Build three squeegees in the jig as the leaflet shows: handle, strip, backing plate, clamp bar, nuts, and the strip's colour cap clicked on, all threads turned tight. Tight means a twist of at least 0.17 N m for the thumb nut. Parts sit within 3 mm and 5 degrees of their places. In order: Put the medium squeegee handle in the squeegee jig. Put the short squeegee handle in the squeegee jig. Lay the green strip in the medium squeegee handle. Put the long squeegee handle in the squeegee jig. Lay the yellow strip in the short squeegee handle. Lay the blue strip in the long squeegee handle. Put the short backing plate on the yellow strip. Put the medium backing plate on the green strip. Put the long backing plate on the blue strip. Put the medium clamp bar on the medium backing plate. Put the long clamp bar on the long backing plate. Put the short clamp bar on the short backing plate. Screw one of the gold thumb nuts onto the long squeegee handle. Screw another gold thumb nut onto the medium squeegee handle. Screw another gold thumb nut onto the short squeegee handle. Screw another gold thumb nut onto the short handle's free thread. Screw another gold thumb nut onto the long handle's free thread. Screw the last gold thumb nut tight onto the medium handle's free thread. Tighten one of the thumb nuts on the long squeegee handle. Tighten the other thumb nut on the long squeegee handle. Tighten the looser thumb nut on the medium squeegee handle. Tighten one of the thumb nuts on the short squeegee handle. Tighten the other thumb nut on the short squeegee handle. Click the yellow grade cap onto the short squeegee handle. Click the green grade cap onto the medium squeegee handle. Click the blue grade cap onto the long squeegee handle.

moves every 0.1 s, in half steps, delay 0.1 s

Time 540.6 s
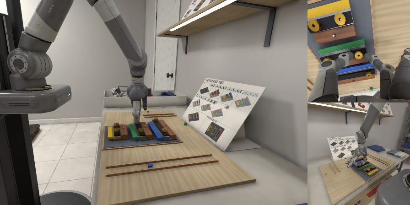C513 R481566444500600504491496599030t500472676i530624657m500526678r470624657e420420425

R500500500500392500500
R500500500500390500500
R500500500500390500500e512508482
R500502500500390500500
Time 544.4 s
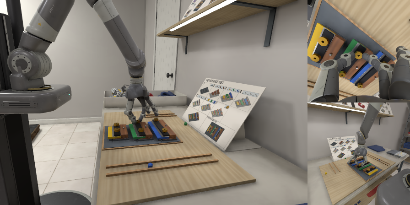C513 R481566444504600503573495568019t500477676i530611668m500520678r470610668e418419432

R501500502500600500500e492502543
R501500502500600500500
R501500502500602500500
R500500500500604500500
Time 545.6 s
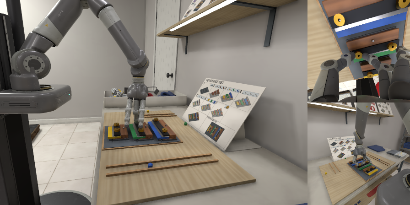C513 R481566444499600495485495401019t500478676i530611668m500520678r470610668e415425460

R500500500500610500500
R500502500500610500500
R499502498500610500500
R499500498500610500500
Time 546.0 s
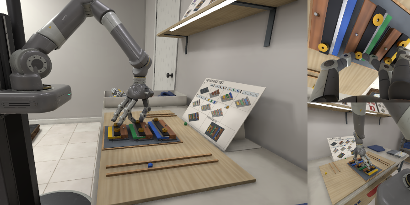C513 R481566444496600498415495448019t500478676i530611668m500520678r470610668e415431472

R499500498500610500500
R499502498501610502500
R500502500501612502500
R500502500498612501500
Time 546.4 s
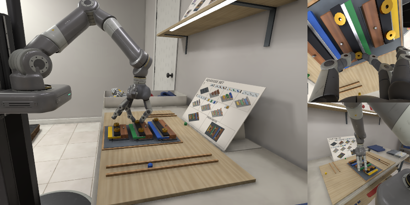C513 R481566444496600502405495531019t500478676i530611668m500520678r470610668e415439483

R498500501500588500500
R498500501500542500500
R500502500500510500500
hold
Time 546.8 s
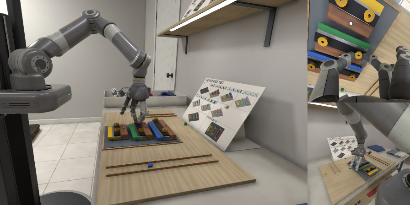C513 R481566444497600504441495581019t500477676i530611668m500520678r470610668e414447491

hold
Rt500502499m500498499
R500500500500498500500t500501500m500499500e500508507
Rt500499500m500501500e499510508
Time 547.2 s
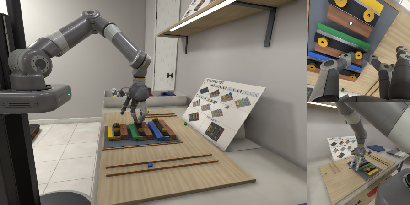C513 R481566444497600504441495581019t500477676i530611668m500520678r470610668e414447492

R498500501500492500500t500497500m500503500e499508506
R497500500500464500500t500496500m500504500e502498496
R500502500500432500500t500496500m500504500
R502500499500412500500t500497500
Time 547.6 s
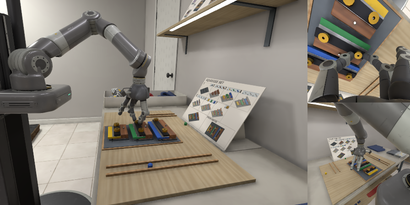C513 R481566444496600503426495567026t500474676i530611668m500523678r470610668e414448492

R500498500500400500500t500497500i500504497r500504497
R500500500500392500500i500508494m500501500r500508494
R500500500500390500500t500499499i500510492r500510492
R500500500500390500500t500500499i500509493r500509493
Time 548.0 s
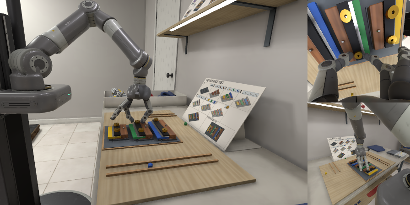C513 R481566444495600500400495495031t500471676i530616664m500525678r470615664e415440484

R500498500500392500500i500507495r500507495e499458441
R500498500500394500500
R499498498500392500500i500502498r500502498
R500500500500390500500
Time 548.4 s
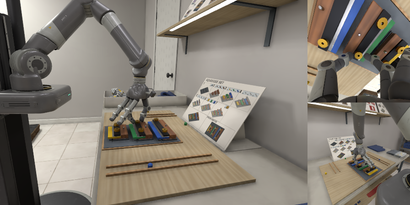C513 R481566444497600496438495422031t500472676i530623658m500525678r470624657e415431471

R500500500500390500500r500501499
R499500498500390500500i500503497r500505496
R499500498500390500500r500505496
R500500500500390500500r500502498
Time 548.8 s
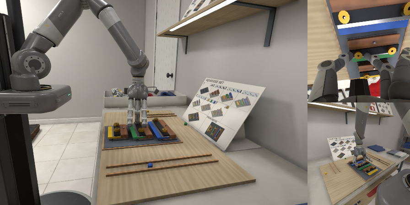C513 R481566444501600495519495402031t500472676i530622659m500525678r470624658e415425460

R500500500500390500500
R500498500500392500500
R500498500500394500500r500502498
R499500498501394502500r500503497
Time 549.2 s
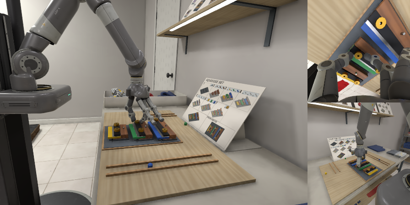C513 R481566444504600497586495450031t500472676i530622659m500525678r470622659e415421449

R499500498501394502500
R499500498500396500500
R500500500500398500500
R500500500501398502500r500504496
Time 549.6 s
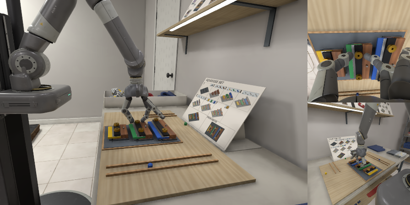C513 R481566444505600501595495529031t500472676i530622659m500525678r470622659e417419440

R502500499501396502500
R502500499500396500500
R500500500500396500500
R500500500500396500500
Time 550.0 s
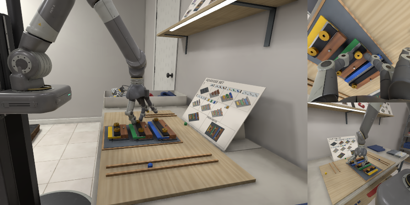C513 R481566444502600504545496589031t500472676i530622659m500525678r470622659e419420431

R500500500500394500500
R500500500501394502500
R500500500501394502500
R500500500500392500500
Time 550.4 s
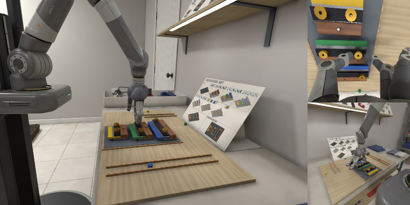C513 R481566444498600504465495593031t500472676i530622659m500525678r470622659e422421424

R500500500500390500500
R500500500500388500500e512506482
R500500500500390500500
R498500501500390500500
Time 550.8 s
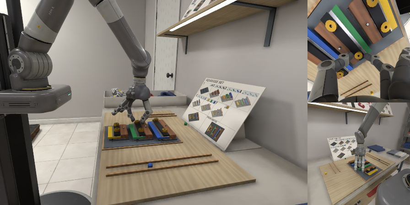C513 R481566444495600501406495534031t500472676i530622659m500525678r470622659e424422418

R500500500500418500500
R502500499500466500500
hold
hold
